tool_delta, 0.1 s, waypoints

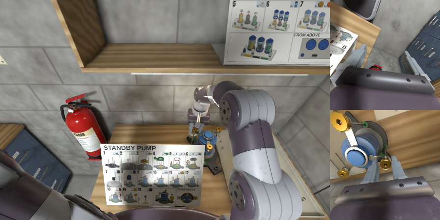R 154 583 466, -1 100 1, -100 -1 8, 35. L -383 591 118, 1 100 0, -96 1 -28, 94. Base. Camera 769, 0 69 72, 100 0 0

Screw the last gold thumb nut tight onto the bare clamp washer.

R500500500500500427500 L500500500500500500500 B500500500
